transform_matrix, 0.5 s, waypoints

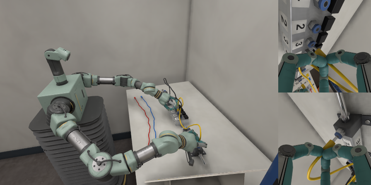R 739 -374 103, 79 31 -52, -51 81 -30, 2, tips 0 -11 133, 4 2 128, -8 7 133. L 738 -69 103, 74 -34 -57, 59 73 34, 3, tips 0 11 133, 4 -2 128, -9 -7 134. Base. Camera 419 -860 718, 7 87 -49, 99 -13 -9
right matrix: -0.331 -0.509 0.794 0.739 -0.501 0.808 0.309 -0.374 -0.800 -0.295 -0.523 0.103; gripper: 0.002; thumb: 0.000 -0.011 0.133; index: 0.004 0.002 0.128; middle: -0.008 0.007 0.133
left matrix: -0.306 0.594 0.744 0.738 0.591 0.731 -0.341 -0.069 -0.746 0.335 -0.575 0.103; gripper: 0.003; thumb: 0.000 0.011 0.133; index: 0.004 -0.002 0.128; middle: -0.009 -0.007 0.134
base: 0.000 0.000 0.000

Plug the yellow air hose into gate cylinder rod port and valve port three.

right matrix: -0.322 -0.506 0.800 0.744 -0.488 0.813 0.318 -0.367 -0.812 -0.288 -0.509 0.093; gripper: 0.000; thumb: 0.000 -0.004 0.128; index: 0.001 0.001 0.127; middle: 0.001 0.000 0.126
left matrix: -0.307 0.594 0.743 0.744 0.591 0.731 -0.340 -0.076 -0.746 0.335 -0.576 0.091; gripper: 0.000; thumb: 0.000 0.004 0.129; index: 0.001 -0.001 0.128; middle: 0.000 0.000 0.126
